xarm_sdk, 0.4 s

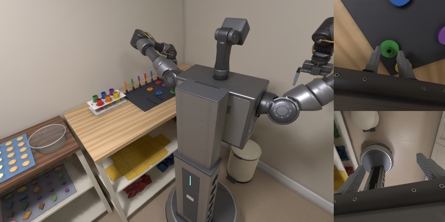R 428 -310 271, 0 0 -100, 0 -100 0, 110. L 347 515 62, -1 0 -100, 75 66 -1, 34. Base. Camera -635 -288 754, 60 54 -59, 63 -77 -7
right.set_servo_cartesian([427.7, -310.2, 271.0, 180.0, 0.0, 0.0])
right.set_gripper_position(850)
left.set_servo_cartesian([347.3, 515.4, 62.4, -179.5, -0.2, 131.0])
left.set_gripper_position(262)
base.move(0.0, 0.0, 0.0)

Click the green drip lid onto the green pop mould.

right.set_servo_cartesian([426.8, -309.9, 271.5, 180.0, 0.0, 0.0])
left.set_servo_cartesian([355.1, 510.8, 56.1, -179.8, 0.2, 130.9])
base.move(0.1, 0.0, 0.0)
